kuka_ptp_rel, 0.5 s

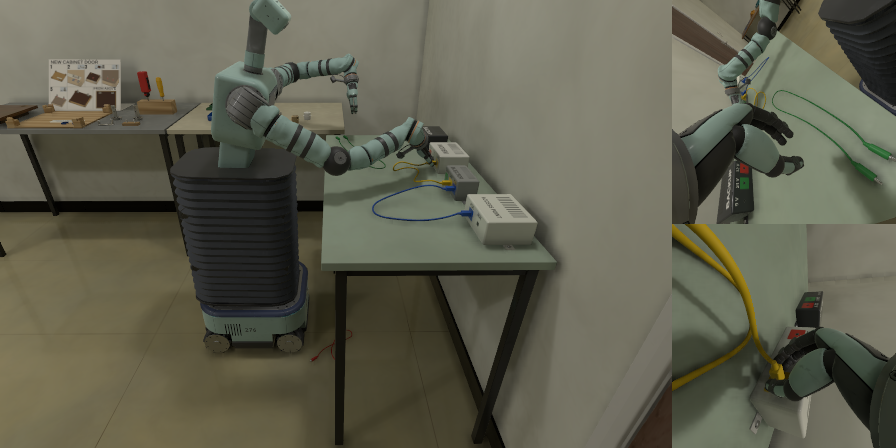R joints 67 16 -20 63 68 -67 -53, 715 -26 838, 61 -2 -79, 7 100 3, 22, tips 13 21 104, 20 55 105, 6 56 105. L joints 22 89 2 109 146 -88 -34, 438 348 940, 10 2 -99, -16 99 0, 26, tips 13 -20 105, 20 -59 105, 6 -59 105. Torso joints 168. Base. Camera 350 -1378 1343, 1 87 -50, 100 -1 0

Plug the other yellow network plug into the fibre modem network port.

R: PTP_REL {A1 4.66, A2 -0.23, A3 0.86, A4 -7.54, A5 8.95, A6 -7.89, A7 -2.01}
L: PTP_REL {A1 -0.05, A2 0.03, A3 0.06, A4 0.05, A5 0.00, A6 0.03, A7 0.02}
SET_base({forward -0.3, left 0.1, turn_left 0.02})
